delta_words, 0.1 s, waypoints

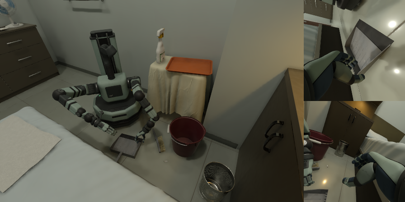R -328 849 685, 56 82 5, 63 -39 -67, 49, tips 13 9 105, 18 70 106, 3 70 105, -10 70 102. L -153 1095 757, -1 89 -46, 99 -4 -11, 35, tips 13 -16 104, 18 -63 105, 3 -63 105, -11 -63 102. Camera 1191, -3 64 77, 100 5 0

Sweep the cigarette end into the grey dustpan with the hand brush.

R right 2 down 26 near 3 tipnear 4 ccw 2 tipleft 4 open 1t500500500i500501500m500500500r500500500 L right 5 away 6 tipaway 1 ccw 10 tipleft 2 open 1t500500500i500500500m500500500r500500500
